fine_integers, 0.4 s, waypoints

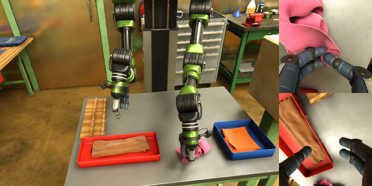R 647 -212 1002, 0 0 -100, -97 26 0, 49, tips 0 -34 145, 12 33 147, -12 33 146. L 795 66 873, -4 -1 -100, 99 13 -4, 0, tips 0 5 141, 12 -7 144, -12 -7 145. Base. Camera 1372 -87 1560, -84 -5 -54, -3 100 -4
64702,-21187,100216,-19133,24910,61,4935,0,-3383,14548,1152,3263,14652,-1152,3261,14648,79458,6627,87277,-20500,-23473,447,0,0,462,14140,1152,-683,14422,-1152,-742,14465,0,0,0

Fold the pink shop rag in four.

64657,-21190,100253,-19122,24894,36,4978,0,-3365,14552,1152,3241,14655,-1152,3249,14652,78300,6647,91200,-20690,-23685,-139,0,0,-870,13455,1151,521,13917,-1151,657,13866,18,-6,-1
